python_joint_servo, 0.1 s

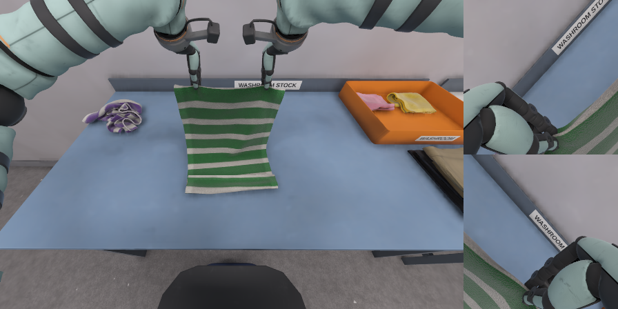R joints 125 56 -88 94 113 -89 93, 584 -90 1068, -6 0 -100, 100 1 -6, 0, tips 13 31 105, 18 42 105, 3 44 107. L joints 105 51 -59 94 109 -114 101, 583 93 1069, -7 0 -100, -100 0 7, 0, tips 12 -32 105, 18 -42 106, 3 -40 105. Torso joints 172. Base. Head 0 40. Camera 191 0 1279, 60 0 -80, 0 -100 0
right.servo_j([2.179, 0.974, -1.542, 1.644, 1.969, -1.554, 1.620])
right.gripper.move(0.000)
right.move_thumb(0.013, 0.031, 0.105)
right.move_index(0.018, 0.042, 0.105)
right.move_middle(0.003, 0.044, 0.107)
left.servo_j([1.838, 0.892, -1.030, 1.640, 1.909, -1.991, 1.769])
left.gripper.move(0.000)
left.move_thumb(0.012, -0.032, 0.105)
left.move_index(0.018, -0.042, 0.106)
left.move_middle(0.003, -0.040, 0.105)
torso.move(0.172)
base.move(0.000, 0.000, 0.000)
head.move(0.000, 0.700)

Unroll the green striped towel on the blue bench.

right.servo_j([2.132, 0.947, -1.543, 1.603, 1.900, -1.509, 1.595])
right.move_thumb(0.019, 0.070, 0.080)
right.move_index(0.014, 0.017, 0.090)
right.move_middle(0.004, 0.028, 0.097)
left.servo_j([1.777, 0.856, -1.000, 1.605, 1.817, -1.965, 1.725])
left.move_thumb(0.019, -0.072, 0.080)
left.move_index(0.015, -0.015, 0.089)
left.move_middle(0.005, -0.027, 0.096)
